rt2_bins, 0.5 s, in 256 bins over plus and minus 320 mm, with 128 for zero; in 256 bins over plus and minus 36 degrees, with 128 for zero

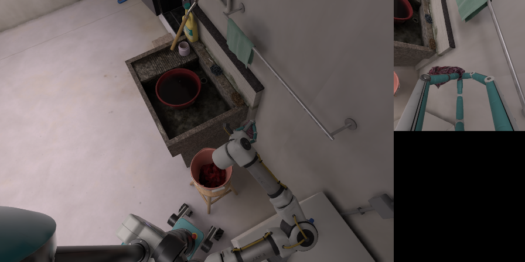R 655 -79 1262, 83 1 -56, 30 -86 42, 2, tips 0 -7 198, 6 5 200, -6 5 198. Base. Camera 169 -211 2230, 30 31 -90, 57 -82 -9

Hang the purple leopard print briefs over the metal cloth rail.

0 147 128 179 129 104 122 152 128 128 128 128 128 128 128 128 128 128 128 128
